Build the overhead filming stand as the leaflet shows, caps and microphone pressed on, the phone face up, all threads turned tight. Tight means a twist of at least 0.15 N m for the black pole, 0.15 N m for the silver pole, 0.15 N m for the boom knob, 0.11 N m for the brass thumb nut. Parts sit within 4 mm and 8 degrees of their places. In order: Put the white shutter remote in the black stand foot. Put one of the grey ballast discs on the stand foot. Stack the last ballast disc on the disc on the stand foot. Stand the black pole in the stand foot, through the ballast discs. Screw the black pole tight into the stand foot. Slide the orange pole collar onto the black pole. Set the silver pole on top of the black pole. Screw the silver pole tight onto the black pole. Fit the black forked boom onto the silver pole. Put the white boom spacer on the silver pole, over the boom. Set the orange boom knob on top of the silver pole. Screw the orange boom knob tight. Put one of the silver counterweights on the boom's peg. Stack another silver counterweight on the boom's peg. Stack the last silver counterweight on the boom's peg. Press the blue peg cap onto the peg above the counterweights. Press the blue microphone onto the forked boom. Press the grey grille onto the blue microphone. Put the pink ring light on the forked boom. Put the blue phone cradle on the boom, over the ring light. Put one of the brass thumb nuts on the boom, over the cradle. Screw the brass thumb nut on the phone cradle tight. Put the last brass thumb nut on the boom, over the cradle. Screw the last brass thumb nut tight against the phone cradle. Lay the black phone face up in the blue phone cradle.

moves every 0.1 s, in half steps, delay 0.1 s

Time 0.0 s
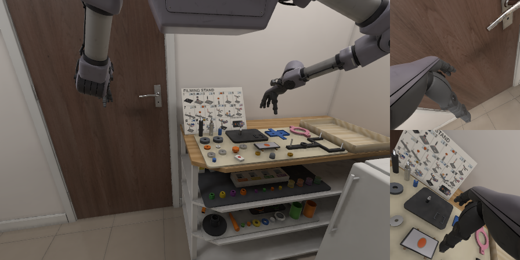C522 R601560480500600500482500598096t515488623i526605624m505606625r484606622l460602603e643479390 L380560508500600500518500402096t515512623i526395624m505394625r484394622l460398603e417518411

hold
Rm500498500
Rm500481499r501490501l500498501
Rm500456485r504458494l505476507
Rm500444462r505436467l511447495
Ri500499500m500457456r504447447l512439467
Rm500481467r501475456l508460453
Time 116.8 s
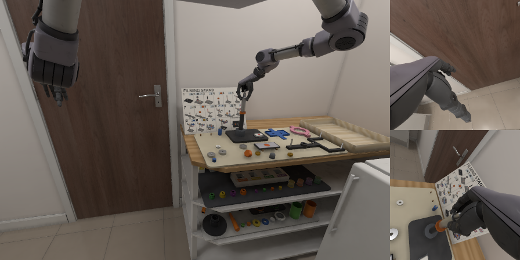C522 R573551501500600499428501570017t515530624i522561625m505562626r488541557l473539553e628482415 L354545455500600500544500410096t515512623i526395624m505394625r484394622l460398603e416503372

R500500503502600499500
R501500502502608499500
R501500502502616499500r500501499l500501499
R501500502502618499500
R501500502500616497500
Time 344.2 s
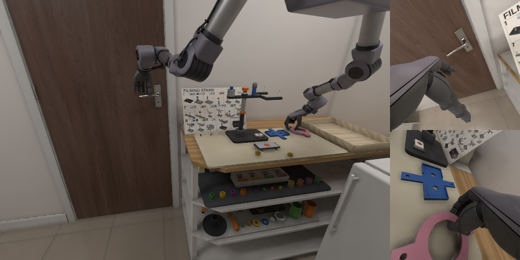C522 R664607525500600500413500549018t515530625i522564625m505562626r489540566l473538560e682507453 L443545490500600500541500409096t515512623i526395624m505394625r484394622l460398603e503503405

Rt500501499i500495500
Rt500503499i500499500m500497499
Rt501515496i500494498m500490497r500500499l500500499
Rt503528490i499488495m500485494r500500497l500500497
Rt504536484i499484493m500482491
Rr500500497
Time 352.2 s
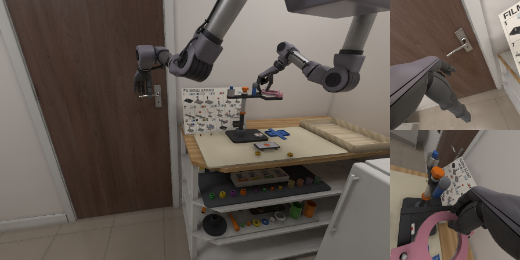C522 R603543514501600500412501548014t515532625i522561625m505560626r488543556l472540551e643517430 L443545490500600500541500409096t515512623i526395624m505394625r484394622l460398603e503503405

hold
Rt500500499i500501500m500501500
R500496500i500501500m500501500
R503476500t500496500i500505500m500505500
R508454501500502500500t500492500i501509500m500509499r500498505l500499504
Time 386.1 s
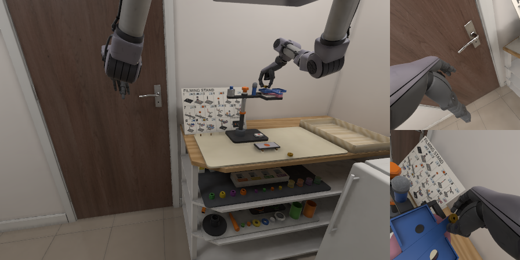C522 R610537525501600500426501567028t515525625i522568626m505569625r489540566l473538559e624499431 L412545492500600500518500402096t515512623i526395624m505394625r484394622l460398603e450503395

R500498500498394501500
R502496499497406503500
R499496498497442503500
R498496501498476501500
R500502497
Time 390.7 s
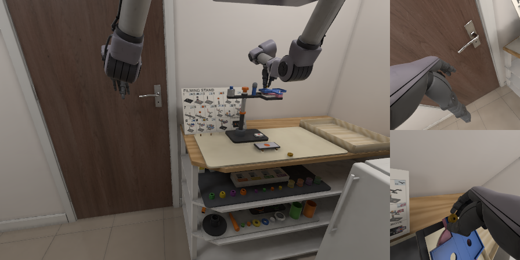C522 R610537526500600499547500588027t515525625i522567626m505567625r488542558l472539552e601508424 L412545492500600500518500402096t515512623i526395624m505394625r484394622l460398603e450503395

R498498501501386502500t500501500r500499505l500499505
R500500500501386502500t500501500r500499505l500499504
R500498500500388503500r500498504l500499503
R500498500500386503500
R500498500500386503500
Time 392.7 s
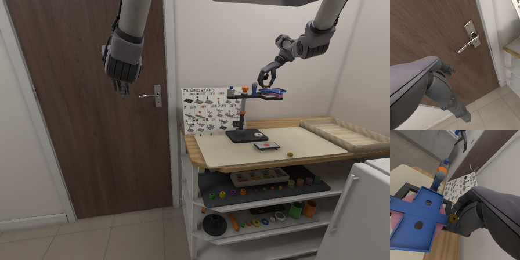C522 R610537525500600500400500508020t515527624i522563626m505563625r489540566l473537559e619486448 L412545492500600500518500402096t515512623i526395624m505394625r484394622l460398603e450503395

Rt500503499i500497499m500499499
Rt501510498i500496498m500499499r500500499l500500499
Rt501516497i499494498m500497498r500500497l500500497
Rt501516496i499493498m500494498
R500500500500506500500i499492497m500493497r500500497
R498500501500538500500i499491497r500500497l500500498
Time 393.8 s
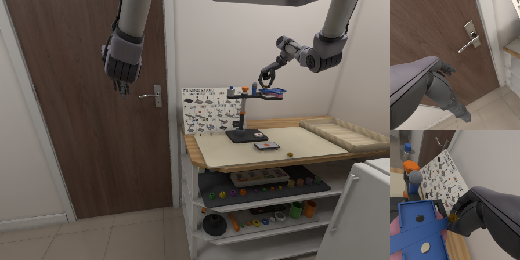C522 R610537526500600499434501575017t515529624i522561625m505561625r489540558l473538554e622502428 L412545492500600500518500402096t515512623i526395624m505394625r484394622l460398603e450503395

R501500502501612502500
R501500502500612500500
R501500502499612498500r500501499l500501499
R501500502500612497500
R501500502500614497500
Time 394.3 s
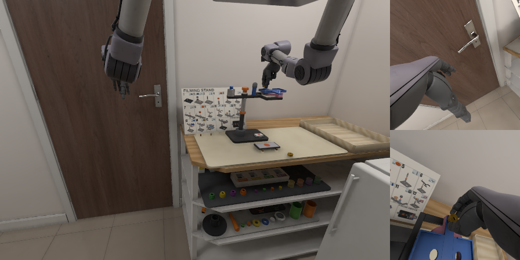C522 R610537526499600500518500598017t515529624i522561625m505561625r488541557l473539552e606508423 L412545492500600500518500402096t515512623i526395624m505394625r484394622l460398603e450503395

R500500500499614498500r500501499l500501499
R500500500496612498500
R500500500496610498500
R500500500497606497500
R502498499499592498500
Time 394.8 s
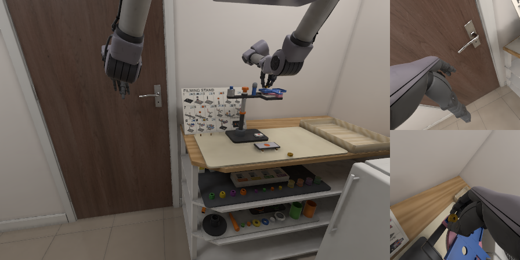C522 R610537526499600501594501535017t515529624i522561625m505561625r488543556l472540551e589501436 L412545492500600500518500402096t515512623i526395624m505394625r484394622l460398603e450503395

R502498499499558498500
hold
hold
hold
Rt502511497i499494498m500495498
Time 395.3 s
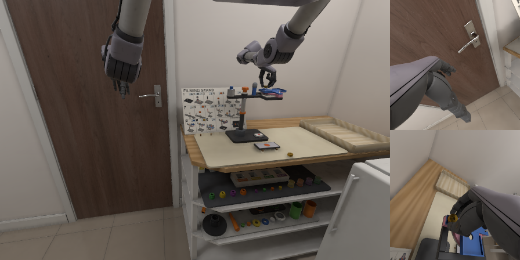C522 R611537526500600501600500492017t515529624i522561625m505561625r488543556l472540551e586492446 L412545492500600500518500402096t515512623i526395624m505394625r484394622l460398603e450503395

R500500500498494501500t501504499i500498499m500498499
R498500501498462501500t500499500i500501500m500501500
R498500501500426500500
R499500498500402500500t500499500i500501500m500501500
R499500498500394500500t500499500i500501500m500501500
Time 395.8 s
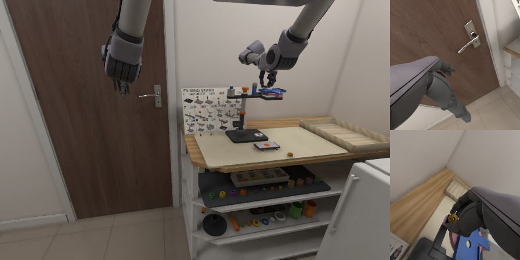C522 R611537526500600500596500529021t515527624i522563626m505563625r488543556l472540551e587498440 L412545492500600500518500402096t515512623i526395624m505394625r484394622l460398603e450503395

R497500500500390500500t500497500i500503500m500503500
R499500498501388502500t500496500i500504500m500504500
R500500500501388502500t500497500i500503500
R500500500501388502500t499500500i500503500m500502500r500499503l500499503
R499500498501388502500t500501500r500498506l501498505
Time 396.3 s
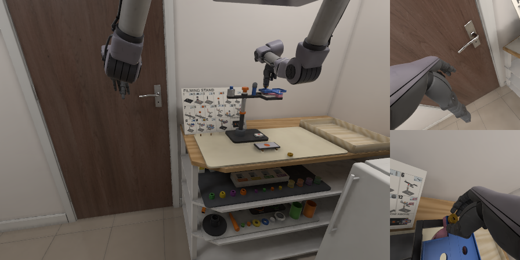C522 R610537526501600500516500599028t515524624i522567626m505567625r488542556l472540551e606508423 L412545492500600500518500402096t515512623i526395624m505394625r484394622l460398603e450503395

R499500498500390500500t500502500m500501500r500498508l501498506
R500500500498390501500r500498506l500499505
R502498499498390504500r500499504l500499504
R503498497498390504500r500500503
R502498499498390501500
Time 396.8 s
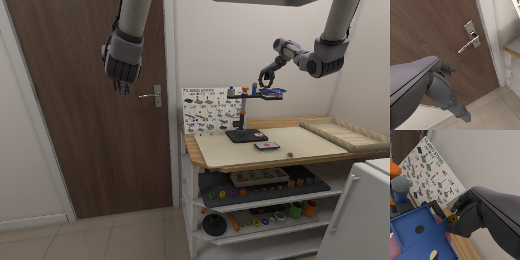C522 R610537525501600500432501574028t515525624i522568626m505568625r489540564l473538559e622502428 L412545492500600500518500402096t515512623i526395624m505394625r484394622l460398603e450503395

R500498500498394501500
R500498500497406503500
R502498499497444503500
R499498498498478501500
hold
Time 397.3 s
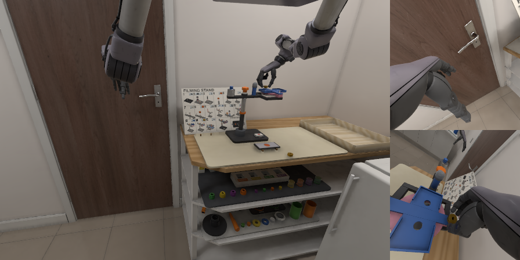C522 R610537525500600501400500508028t515525624i522568626m505568625r489540566l473537559e619486448 L412545492500600500518500402096t515512623i526395624m505394625r484394622l460398603e450503395

hold
Rt500502500i500497500m500498500
Rt500505500i499494500m500495500
hold
Rt500499500i499494500m500495500
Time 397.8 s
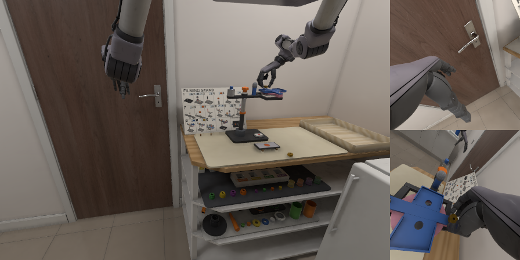C522 R610537525500600500400500507023t515527625i522565626m505565625r489540566l473537559e619486449 L412545492500600500518500402096t515512623i526395624m505394625r484394622l460398603e450503395

Rt500499500i499494500m500495500
Ri500499500m500495500
Rt500504499i500498499m500500499
Rt501510498i500496498m500499499r500500499l500500499
Rt501513497i499493498m500497498r500500497l500500497
hold
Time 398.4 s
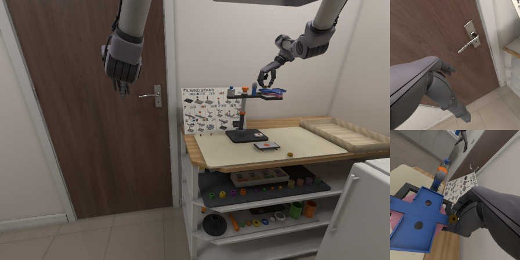C522 R610537525500600500400500507019t515527624i522561626m505562625r489540566l473537559e619486449 L412545492500600500518500402096t515512623i526395624m505394625r484394622l460398603e450503395

R500500500500508500500m500495498r500500497
R501500502500540500500r500500497l500500498
R500500503500574500500l500500498
R498500501500596500500t501512497i499492498m500495498r500500497l500500498
R500500503502608499500t502513497m500494498r500500497l500501498
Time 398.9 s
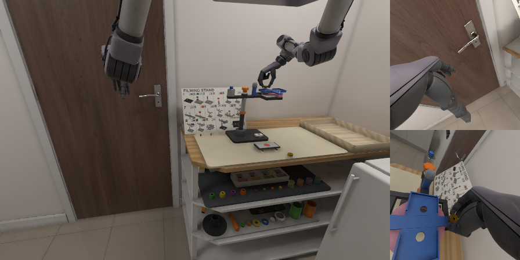C522 R610537525500600499410501543018t515528624i522561626m505562625r489540561l473537555e622492441 L412545492500600500518500402096t515512623i526395624m505394625r484394622l460398603e450503395

R501500502503612500500t502515496i499491497m500493497l500501498
R501500502503612500500r500501497l500501498
R501500502501612502500l500501498
R501500502500612500500
R501500502499614498500t501514496r500501499l500501499
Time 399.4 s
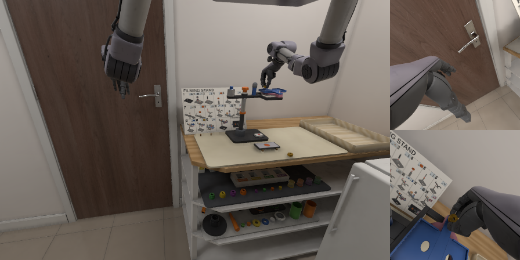C522 R610537526499600500488500599017t515528624i522561626m505561625r488541557l473539552e616506424 L412545492500600500518500402096t515512623i526395624m505394625r484394622l460398603e450503395

R501500502499610498500
R501500502499614498500
R501500502499612498500
R502500499499610498500
R502500499499612498500
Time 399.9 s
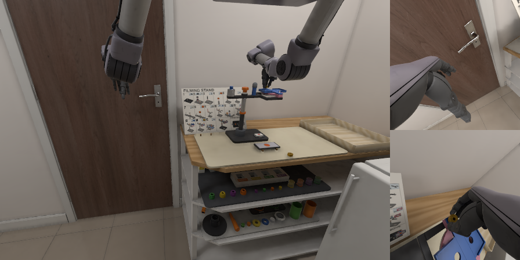C522 R610537526499600501584501555017t515528624i522560626m505562625r488542556l472539551e591504432 L412545492500600500518500402096t515512623i526395624m505394625r484394622l460398603e450503395

R502500499497608497500
R502500499499592498500
R500498497499558498500
hold
R499500498498504501500
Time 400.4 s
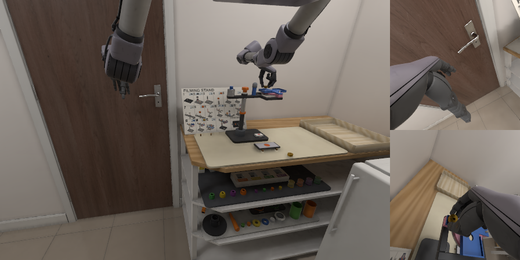C522 R611537526501600501600499492017t515529624i522561626m505562625r488542556l472539551e586492446 L412545492500600500518500402096t515512623i526395624m505394625r484394622l460398603e450503395

hold
hold
Rt501511497i500494498m500495498r500501500l500501500
R500500500500492500500t500504499i500498499m500498499
R497500500500460500500t500499500i500501500m500501500r500499500l500499500
R497500500498424501500r500499500l500499500
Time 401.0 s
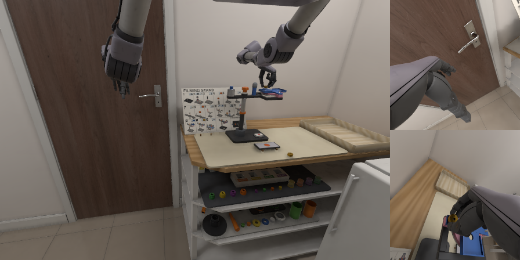C522 R611537526500600500600500497019t515528624i522561626m505562625r488543556l472540551e586494443 L412545492500600500518500402096t515512623i526395624m505394625r484394622l460398603e450503395

R497500500498402501500t500499500i500501500m500501500
R498500501500392500500t500499500
R500500500503388500500t500496500i500502500m500503500
R499500498501386502500t500496500i500504500m500504500
R499500498500388500500i500503500
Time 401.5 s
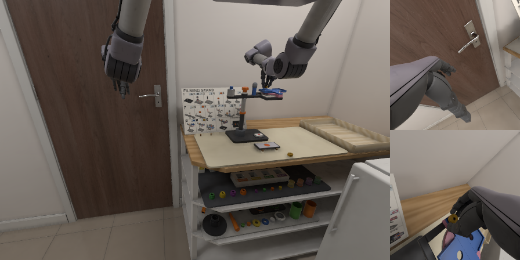C522 R610537526500600500571500570022t515526624i522563626m505564625r488542556l472539551e593506429 L412545492500600500518500402096t515512623i526395624m505394625r484394622l460398603e450503395

R500500500501388502500t501500500i500504500r500499504l500499504
R502500499501386502500t500502500r500499505
R502498499500388503500r500499505l500498505
R500498500500388503500t500501500r500499506l500499505
R500498500498386501500
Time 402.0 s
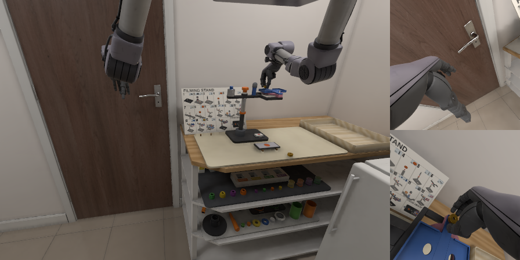C522 R610537526501600500467500595028t515525624i522568626m505568625r489541561l473537556e619504425 L412545492500600500518500402096t515512623i526395624m505394625r484394622l460398603e450503395

R502500499498386501500r500500504
R502498499498390504500
R503498500498394504500r500500501
R503498500498406501500
R499496498498442501500
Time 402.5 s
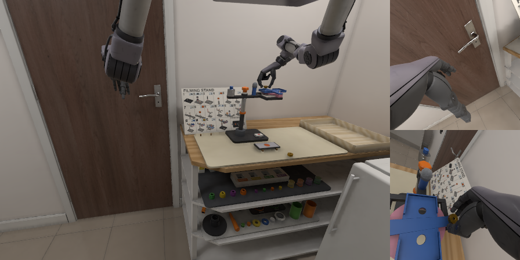C522 R610538526500600501403500525028t515525624i522569626m505568625r489540566l473537559e620488446 L412545492500600500518500402096t515512623i526395624m505394625r484394622l460398603e450503395

R497498497498478501500
hold
hold
R501498502
hold
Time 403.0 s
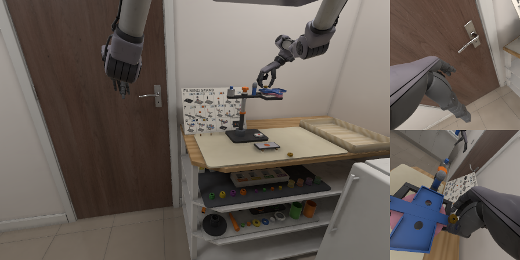C522 R610537525500600501400500508028t515525624i522569626m505568625r489540566l473537559e619486448 L412545492500600500518500402096t515512623i526395624m505394625r484394622l460398603e450503395

Rt500503500i499494499m500496500
Rt500505500i499493499m500495500
Rm500495500
Rt500499500i500495500m500494500
Ri500501500m500495500
Rt500502500i500499500m500499500
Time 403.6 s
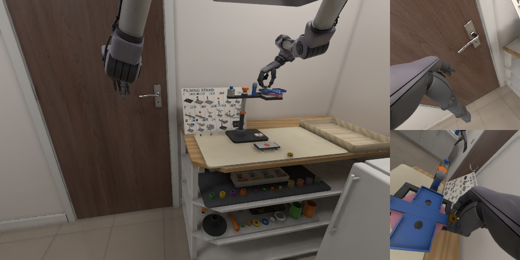C522 R610537525500600500400500508021t515526625i522562626m505562626r489540566l473537559e619486449 L412545492500600500518500402096t515512623i526395624m505394625r484394622l460398603e450503395

Rt501510498i500498499m500499498r500500499
Rt501514497i500495499m500497498r500500497l500500498
R500502500500520500500t501511498i500496499
R498500501500558500500t501510497i500495498m500495498r500500497l500500497
R497502500500590500500r500500497
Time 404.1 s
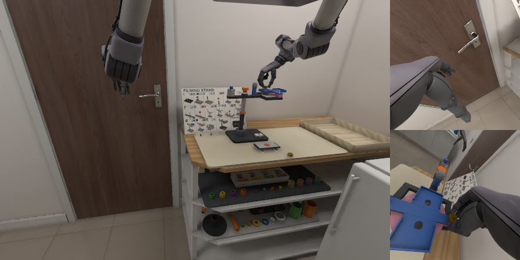C522 R610537526500600500402500519018t515529624i522563625m505562625r489540563l473537557e622490443 L412545492500600500518500402096t515512623i526395624m505394625r484394622l460398603e450503395

R498502501500604500500t501511497i500494498m500495498l500500498
R498500501501610502500t502513497m500495498r500500497l500500498
R498500501503612500500t502514496i499494498m500494497r500501497l500500498
R498500501503612500500l500501498
R500500503502614499500r500501497l500501498
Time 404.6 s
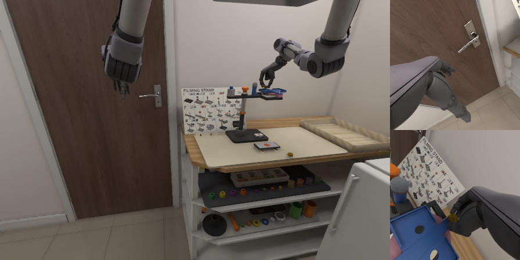C522 R610537526500600500458500591017t514529624i522562625m505561625r488541559l473537554e618505424 L412545492500600500518500402096t515512623i526395624m505394625r484394622l460398603e450503395

R500500503500614500500m500494498r500501498l500501498
R500500503500612500500
R500500503500612497500
R501500502499614496500t503514497r500501499l500501499
R501498502500612497500
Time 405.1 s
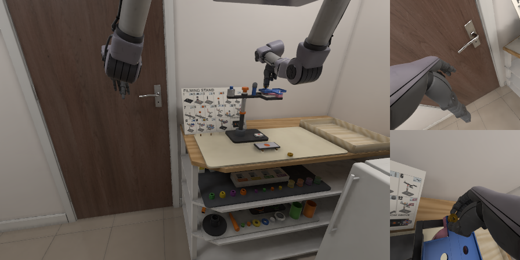C522 R610538526499600500556501583017t514529624i522562625m505561625r488542557l473538552e596507427 L412545492500600500518500402096t515512623i526395624m505394625r484394622l460398603e450503395

R501498502499614498500
R501500502499608498500
R500500500497602497500
R500498500497578497500
R500498500499538498500
